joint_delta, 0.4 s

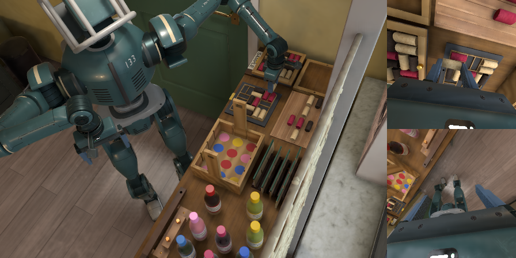R joints 116 39 -86 119 -63 97 -97, 333 -115 352, 0 0 -100, 0 -100 0, 110. L joints 89 121 -113 109 84 -67 24, 172 572 74, 1 -3 -100, 59 -81 3, 44. Torso joints 489. Base. Camera 968 6 1221, -55 13 -82, 42 90 -13

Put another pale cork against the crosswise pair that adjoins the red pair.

R499500499500499499500500 L469623480645459524518494 B500500500
